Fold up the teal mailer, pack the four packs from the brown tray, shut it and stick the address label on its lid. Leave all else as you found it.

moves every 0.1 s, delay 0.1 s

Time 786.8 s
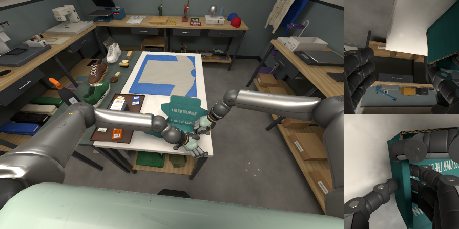C552 R539660345465593497409466522010t500485644i523513646m500513646r477512646e610559299 L538655320567573511486497599079t500550645i523452647m500452647r477452647e415584317 E506552

Ri500497499m500497499
Lt500503499
Ri500502501m500499500r500499500
Rt500504500i500503501m500501500
R500500499m500501500r500499500
R500500499500500499500m500499500r500499500
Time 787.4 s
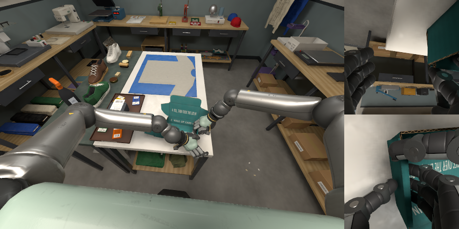C552 R539660345465593497409466522010t500485644i523515646m500513647r477513647e610559299 L538655320567573511486498599079t500550644i523452647m500452647r477452647e415584316 E506552

R499501499500500498500t500499500r500498499 Lt500503501
R498501499499500496500t500509496i500494498m500492497r500491497 L494508500
R498502499498500494500t500519490i500489496m500487494r500486494 Lt500503501
R498503500498500492500t500525485i500485494m500484493r500482492
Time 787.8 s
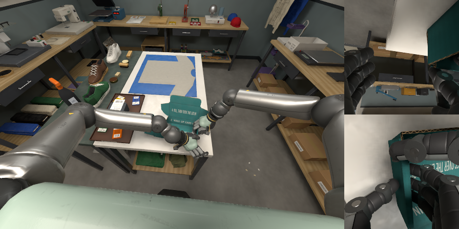C552 R539660345467594497408469522008t500488644i523515646m500513647r477513647e609558300 L538655320567573511486497599080t500550645i523452647m500452647r477452647e415584317 E506552

R498503500498500491500i500488495r500484493 L494509500
R499504500498500490500t500523487
R499504500498501490500i500489496 L493510500
R499505500498501490500
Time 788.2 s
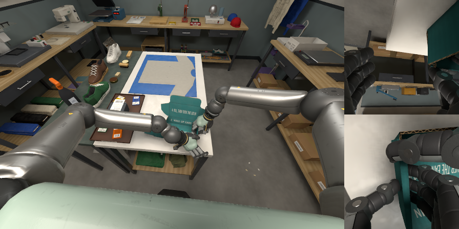C552 R539660346479598494404481523003t500490643i523512645m500511646r477511646e602557305 L538655320567573511487497599080t500550645i523452647m500452647r477452647e415585317 E506552

R499506500498500490500
R499506500498500492500
R500506500499501494500
hold
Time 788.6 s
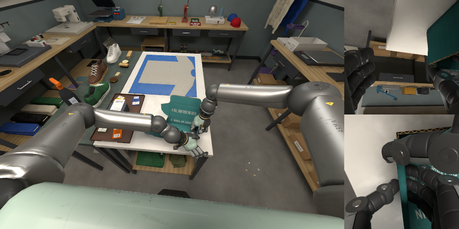C552 R539661346492599492403494523003t500490643i523511644m500511645r477511646e594556310 L538655321567573511487497599080t500550645i523452647m500452647r477452647e415585317 E506552

hold
R500506500499500499500 L496504501
L498498500t500502500e503494504
Re496499501 L498494500
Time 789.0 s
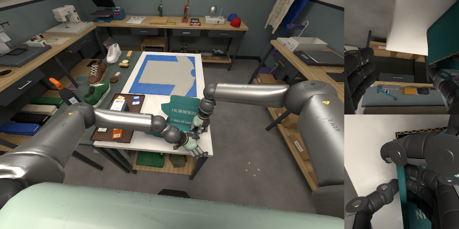C552 R539661346494599492403496523003t500490643i523511644m500511645r477511646e592555311 L537655321567573511487497599080t500550645i523452647m500452647r477452647e415584317 E506552

L497492500
L496493500
L497497500t500499500
hold
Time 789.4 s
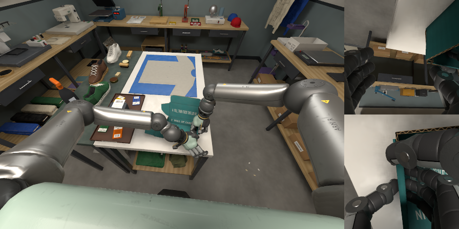C552 R539661346494599491403497523003t500490643i523511644m500510645r477511646e592554310 L537653320566574510485500599081t500552645i523452647m500452647r477452647e415582318 E506552

Lt500498500
hold
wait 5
L500502500
L500504500
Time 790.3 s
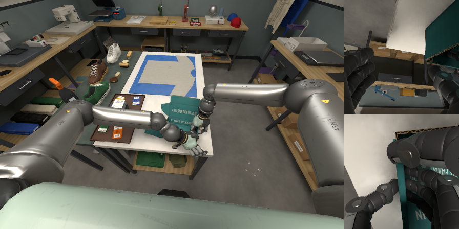C552 R539661346494599491403497523003t500490643i523511644m500511645r477511646e592554310 L536652320566574510485500599080t500550645i523452647m500452647r477452647e415582318 E506552

L499505500
L498506500
L497508500
L496509500
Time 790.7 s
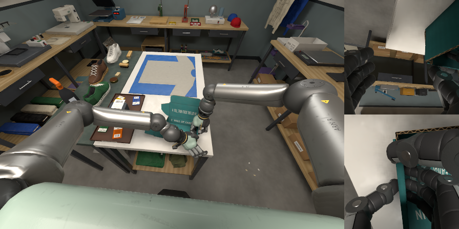C552 R539661346494599491403497523003t500490643i523511644m500511645r477511646e592555310 L536653321567574511485499599079t500549645i523452647m500452647r477452647e415583317 E506552

L495511500
L495512500
L495513500
L495512500t500501500
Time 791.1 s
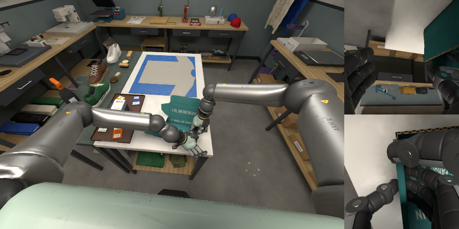C552 R539661346494599491403496523003t500490643i523511644m500511645r477511646e592555311 L536654321567573512486497599079t500549645i523452647m500452647r477452647e414583317 E506552

hold
Lt500502501
L495512500
L494513500
L493516501
L492517501t500503501
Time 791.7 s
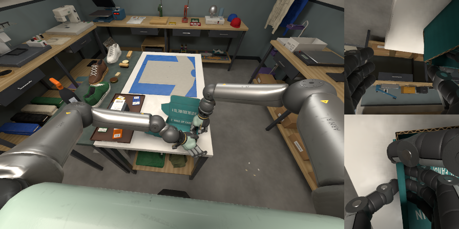C552 R539661346494599491403496523003t500490643i523511644m500511645r477511646e592555311 L536654321568573512486496599078t500549645i523452647m500452647r477452647e414583317 E506552

L492519501
L491521501
L491522501t500504501
hold
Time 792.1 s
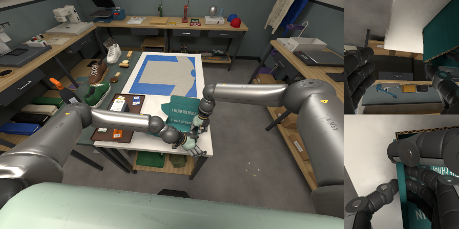C552 R539661347494599491403496523003t500490643i523511644m500511645r477511646e592555311 L536654322568572513487494599078t500548645i523452647m500452647r477452647e413584317 E506552

Lt500505501
hold
hold
R501503499t500519490i500492497m500489496r500488495 Lt500505500
R501501499t500514494i500495499m500492498r500490497 L491521502
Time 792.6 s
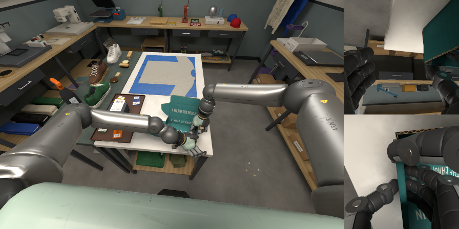C552 R539661347494599491403496523003t500490643i523511645m500511645r477511646e592555312 L536654322569571514487493599078t500549645i523452647m500452647r477452647e413584317 E506552

R501501499t500511495i500497499m500493498r500492497 Lt500506500
Rt500509496i500497499m500494498r500493497
Rt500507497i500498499m500495498r500493498
R501502499t500506497r500494498
Rt500505498i500498500m500496499 Lt500507501
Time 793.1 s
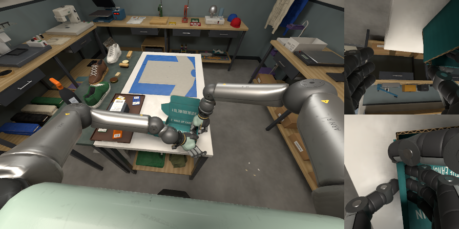C552 R539661346494599491403496523005t500489644i523512645m500512646r477512647e592555311 L536654321569571513487493599078t500549645i523452647m500452647r477452647e412584316 E506552

Rr500494498
Rt500504498i500499500
Lt500507501
Rt500503499m500497499r500496499 L491520502
R501501499t500501500i500499500m500499500r500499500 L493517502
R501500499t500499500i500501500m500501500r500501500 L495512502t500507500
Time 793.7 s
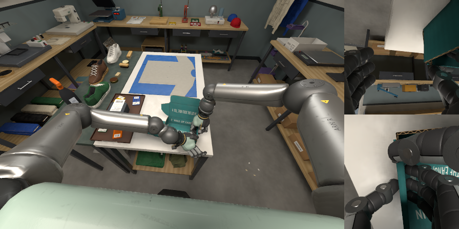C552 R539661346494599491403497523006t500489644i523512646m500512646r477512647e592555311 L536654321569572513487494599079t500549645i523452647m500452647r477452647e412584316 E506552

R500500499 L497508501
Rt500499500i500501500m500501500r500501500 L499504501t500507500
Rt500499500i500501500 L500501501
L500500501
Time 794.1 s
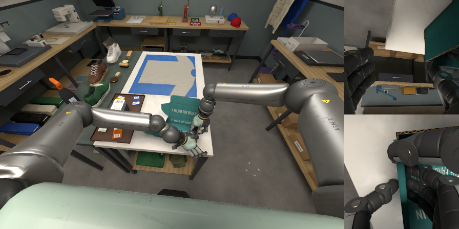C552 R539660345495599491403497524009t500487644i523514646m500514647r477514647e592554310 L536653320567574512486497599080t500550645i523452647m500452647r477452647e414583316 E506552

L500500500
L499500499
Ri500499500r500500499 Lt500502499
Ri500498500m500500499
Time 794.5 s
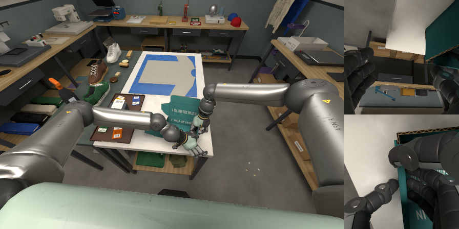C552 R539660345495599491403497524009t500487644i523514646m500514647r477514647e592554309 L536653320566574510486499599084t500554646i523452647m500452647r477452647e414583316 E506552

Lt500500499
Lt500499500
L499501499t500498500
L498503498
Ri500498499 L498505498t500497500
L497507497t500497500
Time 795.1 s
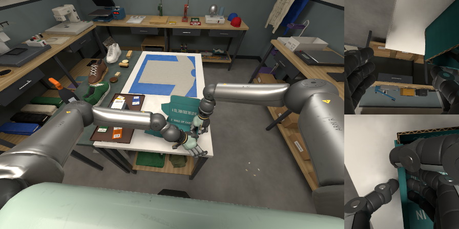C552 R539661345495599491403497524010t500487644i523514646m500515646r477515646e592554309 L536653320567574510486499599083t500553645i523452647m500452647r477452647e414583316 E506552

L496509498t500496500
L495512498
L494513498t500496500
Ri500497499m500500501 L494515497t500496501
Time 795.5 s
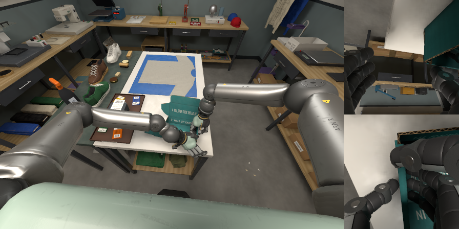C552 R539661345495599491403497524010t500487644i523514646m500515646r477515646e592554310 L536654321567573512486497599082t500552644i523452647m500452647r477452647e414583316 E506552

L494515497t500495501
Rm500499500r500499500 L494515497
hold
Lt500494501
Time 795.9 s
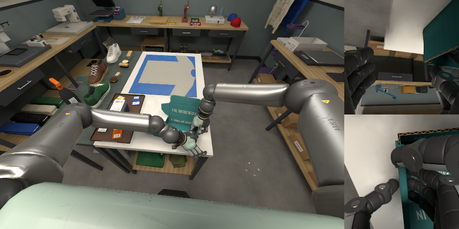C552 R539661345495599491403497524010t500487644i523514646m500515647r477515646e592554310 L536654321568572513486495599082t500552644i523452647m500452647r477452647e413584316 E506552

Ri500496499
Rt500500501i500499500m500499500r500498500
Rt500503501i500501500m500496500r500495500 Lt500493501
Rr500500501
Rt500504500i500501500m500501500r500501500 Lt500493502
Rt500501500m500499500r500498500
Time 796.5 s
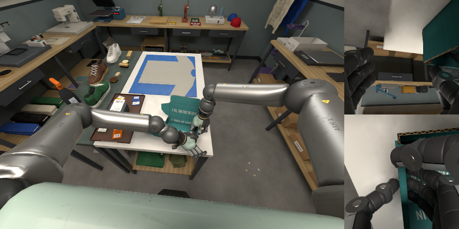C552 R539661345494599491403497524007t500488645i523514646m500513647r477514647e592554310 L536654321568572513486495599081t500551644i523452647m500452647r477452647e413584316 E506552

Rt500505498i500498500m500496499r500494498 Lt500492502
Rt500510495i500495498m500492497r500491497 Lt500492501
Rt500514493i500492497m500490496r500490496
hold
Ri500494498r500490496
R501499500m500491497 Lt500492500
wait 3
R501499499t500506497i500497499m500495498r500495498 L496510496
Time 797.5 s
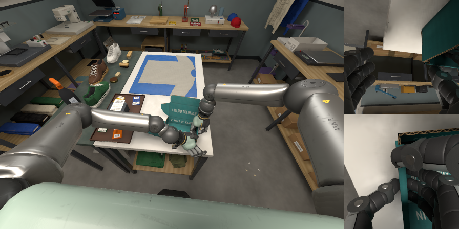C552 R539661345494599491403497523004t500491644i523513646m500513647r477513647e592554310 L536654321568572513486495599080t500550645i523452647m500452647r477452647e413584316 E506552

R501500499t500500499i500499500m500499500r500499500 L497505495
Rt500499500i500501500m500501500r500501500 L498499495
L498494494
R500500499500500498500t500499500i500501500m500501500r500501500 L494490494
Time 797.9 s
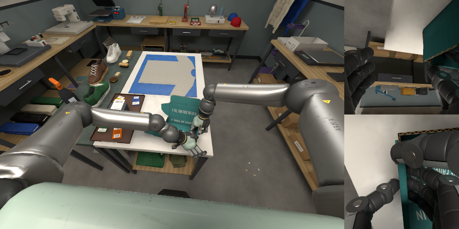C552 R539661345494599491403497523007t500489644i523514646m500514647r477514647e592554309 L535653320566574511486498599076t500547645i523452647m500452647r477452647e413583316 E506552

R499499499499500496500t500499500i500501500m500501500r500501500 L488488495t500501500
R498499499499500492500t500495500i500505500m500505500r500505500 L480489495t500505500e482488498
R497500499498500490500t500487500i500509500m500508499r500509499 L475491496t500506500
R496500499498500489500t500489500r500507499 L474494497
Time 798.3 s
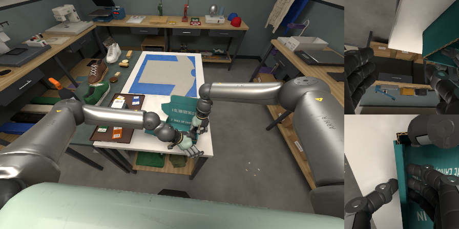C552 R539660345503599489403505524013t500486644i523517646m500517647r477517647e588554311 L529648318566574510485500599076t500546645i523452647m500452647r477452647e408579315 E506552

R497499500498500489500m500504500r500504500e465497510 L476497498
R498500499498500490500i500501500r500501500e465495509 L483499499
R499500499499500492500 L490500499
Re484498504 L496500499
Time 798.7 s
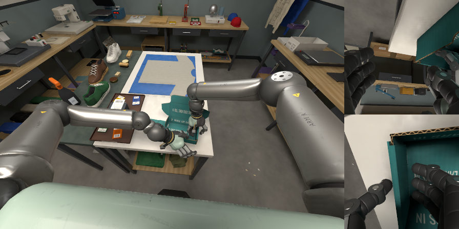C552 R539660345516598486405519523027t500477644i523523646m500522646r477523647e575552315 L521647318566574510485500599079t500549645i523452647m500452647r477452647e400577312 E506552

R501500499500500499500
hold
hold
hold
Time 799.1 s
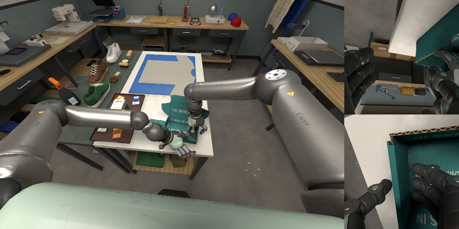C552 R538661345520597486405523523028t500477644i523523646m500522647r477522646e571551316 L520647318566574510485500599079t500549645i523452647m500452647r477452647e398576311 E506552

hold
R501496499503499504500t500502500i500498500m500498500r500498500 L493499504500503500500t500504500i500497500m500497500r500497500
R502493500506499508500i500500501m500499500r500499500 L487497509500506499500t500507500i500493500m500493500r500493500
R504490500508499511500t500507498i500497500m500496499r500496499 L483496513500507498500t500510500i500490500m500490500r500490500
R503488499509499514500t500501500i500499500m500499500r500499500 L480496515500508498500t500512500i500489500m500489500r500489500
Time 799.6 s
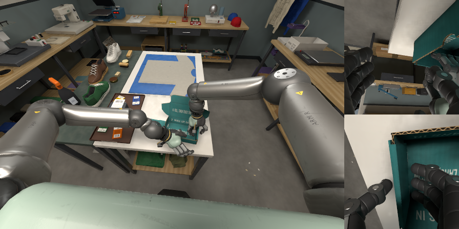C552 R539659345515598490404517523026t500478644i523522646m500521647r477521646e578550314 L517647320567574507490500599084t500552645i523450647m500450647r477450647e396575310 E506552

R504482499508499517500t500502500i500498500m500498500r500498500 L477496517500509499500t500514500i500489500m500488500r500488500
R505478499506500520500t500506498i500496499m500496499r500496499 L475495519500510498500t500510500i500489500m500488500r500488500
R508484498505500520500t500498501i500499500m500500501r500500501 L473495521500512498500t500513499i500489500m500489500r500490500
R511494496504500518500m500501500 L471495522500512498500t500509500i500489499m500490499r500490499
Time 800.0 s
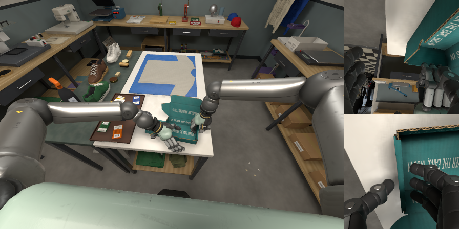C552 R540652346491600502403490523020t500481644i523520646m500519646r477519646e600547306 L507645327569572498503500600112t500565646i523436647m500435647r477435647e389570307 E506552

R512500496503500515500r500502501 L470497524499510497500t500511497i500489497m500490497r500489497
R509501498503500512500m500501500 L471501525499509497500t500512495i500489495m500489495r500489495e499491501
R505501498 L472505525500506497500t500514492i500489493m500488493r500488493e502493504
L473509525500504497500t500515491i500488492m500488492r500488492
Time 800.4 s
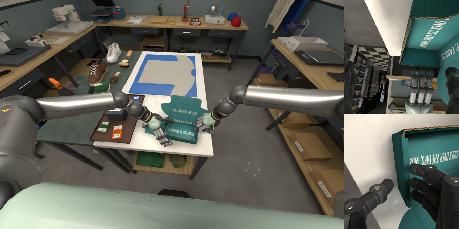C552 R543651345468595507408468521023t500479645i523520646m500520646r477520647e616550295 L494644337571569486519500598126t500577644i523422644m500423645r477422645e385566306 E506552

L474512525499502498500t500514491i500488492m500488492r500488492
R499499499500500500500 L476514525499500497500t500509493
L480517526499499497500
L485519525500500497500m500498498r500498498
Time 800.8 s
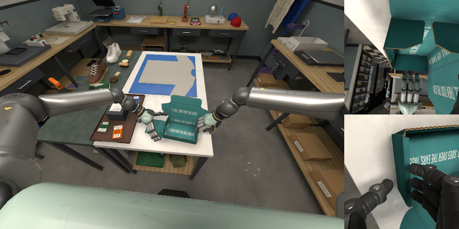C552 R544651345467594508408466521024t500479645i523520646m500520647r477520647e617551293 L483649349574566483522500597126t500592635i523409636m500409636r477409636e387565307 E506552

L498521520500500497500i500499499
L511523513
L519519505500500499500
L521513501500500499500
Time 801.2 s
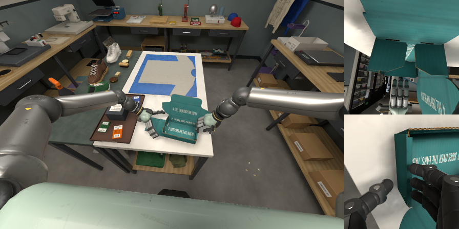C552 R544651345467594508408466521024t500479645i523520646m500520647r477520647e617551293 L481658358576562482523500597126t500594633i523407634m500407634r477407634e395571311 E506552

L521509497
L520506495
L516504495
L513503496
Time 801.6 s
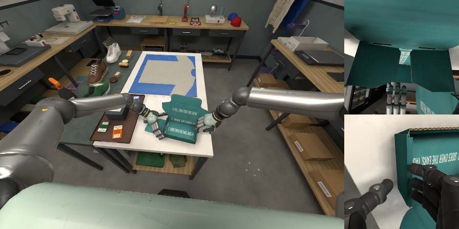C552 R544651345467594508408466521024t500479645i523520646m500520647r477520647e617551293 L489663358577561482523500597126t500594632i523407634m500407634r477407634e400575313 E506552

L507502497
hold
Lt500501500
hold
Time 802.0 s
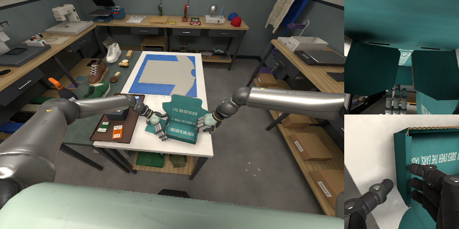C552 R544651345467594508408466521024t500479645i523520646m500520647r477520647e617551293 L493664357577562482523500597126t500594632i523407634m500407634r477407634e402577313 E506552

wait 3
L499498498
hold
L500499499
hold
